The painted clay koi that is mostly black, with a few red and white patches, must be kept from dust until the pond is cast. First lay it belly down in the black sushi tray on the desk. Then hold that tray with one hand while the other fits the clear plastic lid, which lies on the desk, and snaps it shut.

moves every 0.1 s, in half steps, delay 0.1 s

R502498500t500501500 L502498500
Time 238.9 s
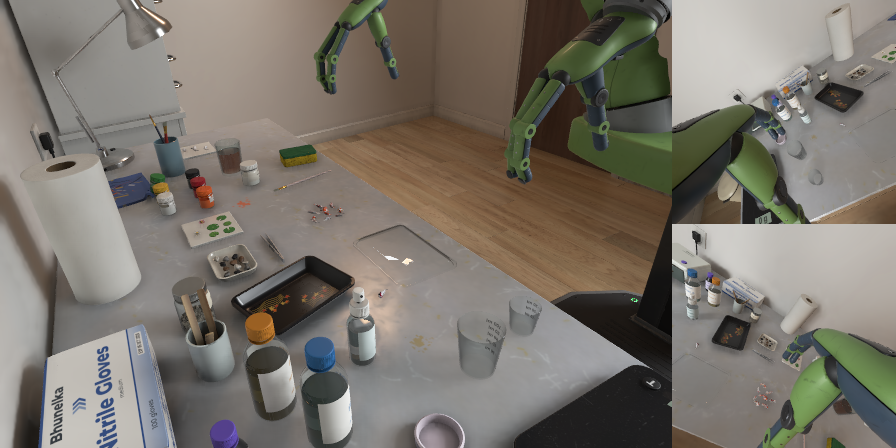C529 R509545467500600500412500453118t515472641i523610644m506610644e605450526 L564552377500600500588500547118t515527641i523390644m506390644e670449373

R502500496500496500500t500506502i500494500m500494500
R502504490500490500500t500511502i500488500m500488500
R503510478500478500500t500511504i500488500m500488500
R503518468502468500500t500511501i500488500m500488500
R504522460502458500500t500509499i500488500m500488500
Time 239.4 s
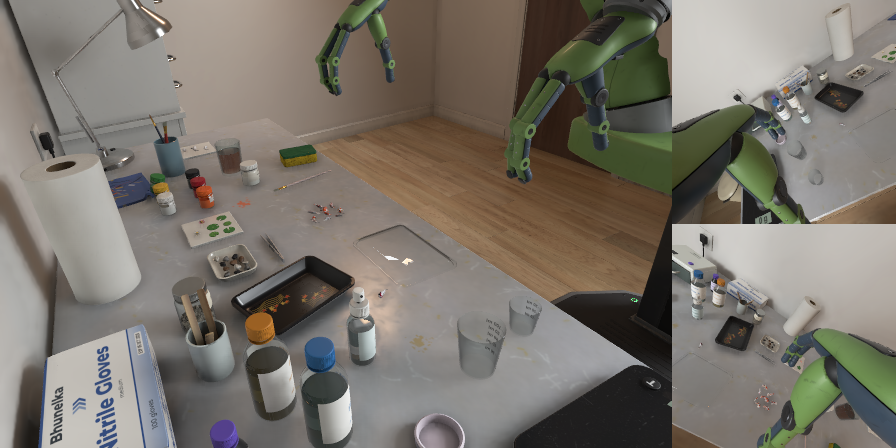C529 R509546465500600500414500449101t515482644i523599644m506599644e604450526 L564552377500600500588500547118t515527641i523390644m506390644e670449373

R502524456502456500500t500505498i500488500m500488500
R502524454500454500500t500505500i500488500m500488500
R502524454500454500500t500506501i500488500m500488500
R502524454500454500500i500488500m500488500
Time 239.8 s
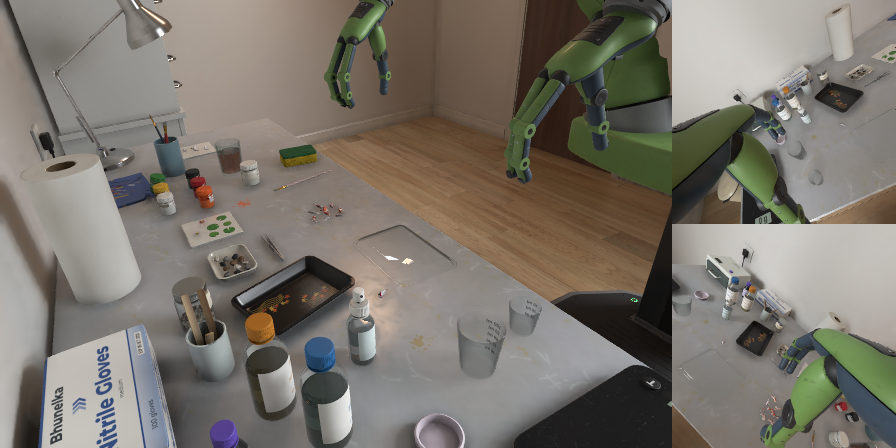C529 R509549459500600502428501431080t515491644i523585644m506586644e596454526 L564552377500600500588500547118t515527641i523390644m506390644e670449373

R504524456502454502500t500507499i500488500m500488500
R504524454502454502500t500507501i500488500m500488500
R504524456500454500500t500511502i500488500m500488500
R502524456500454500500t500512502i500493500m500489500
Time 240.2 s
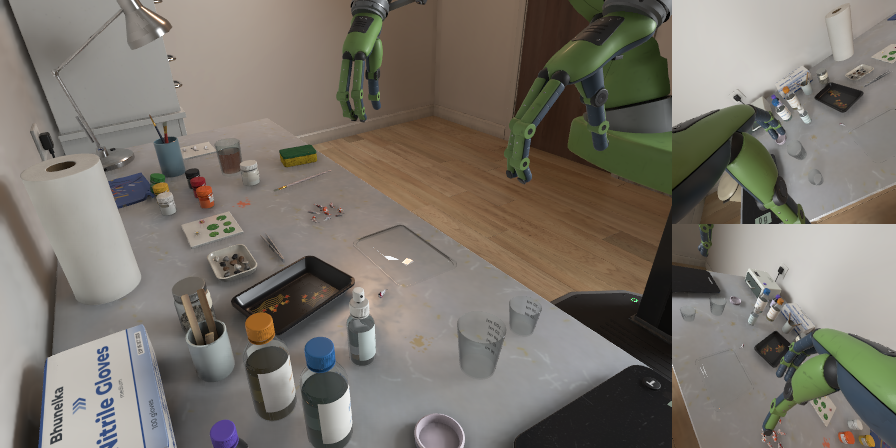C529 R509555450499600503453502412053t515499645i523567644m506568644e587461527 L564552377500600500588500547118t515527641i523390644m506390644e670449373

R502524456500454500500t500511501i500494500m500495500
R502524454502454500500t500511501m500497500
R504524454502454500500t500511500
R502524454502456500500t500511500
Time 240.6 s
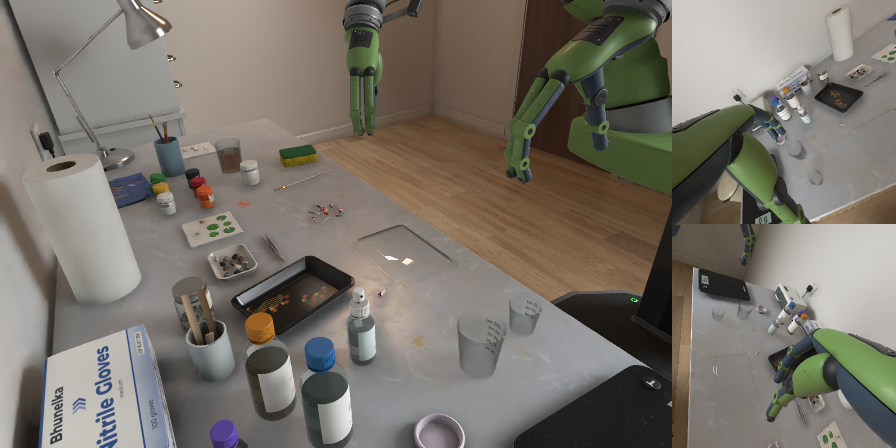C529 R509559443498600503476502403032t515512647i523558644m506558644e577469526 L564552378500600500588500547118t515527641i523390644m506390644e670449373

R504524454502456500500t500502500i500497499m500498499
R502524454502454500500t500513500i498490496m500495497
R504524456502454500500t500501500i500499500m500500499
R502524454500454500500t500511500i499497499m500498500
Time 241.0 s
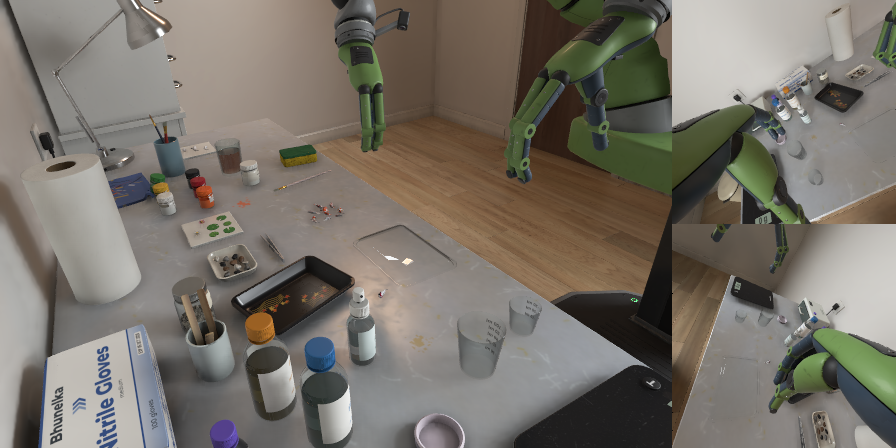C529 R509564434498600504508504400015t515524647i523553642m506555643e569478521 L564552377500600500588500547118t515527641i523390644m506390644e670449373

R504524456502454500500t500498500i501506502m500503502
R502526454502454500500
R504524454502454500500
R504524454502456500500
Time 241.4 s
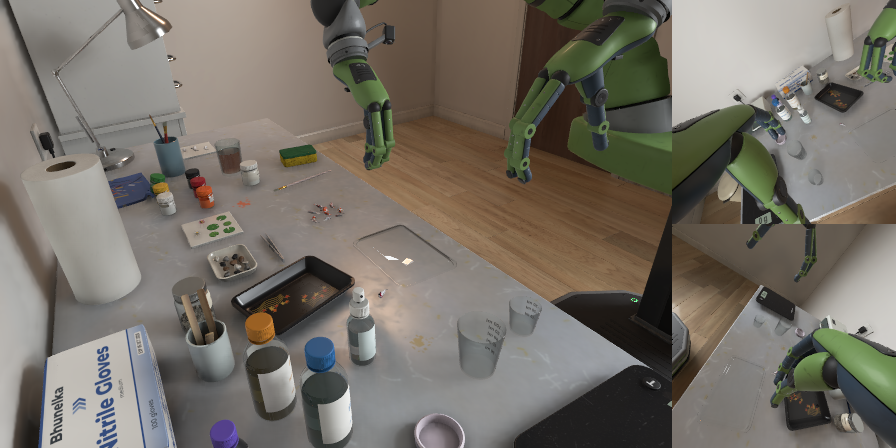C529 R509568426497600504536505407014t515527647i523556643m506556644e561488513 L564552377500600500588500547118t515527641i523390644m506390644e670449374

R504524456502456502500
R504524456502454502500
R502524456502454502500
R502526454502454500500
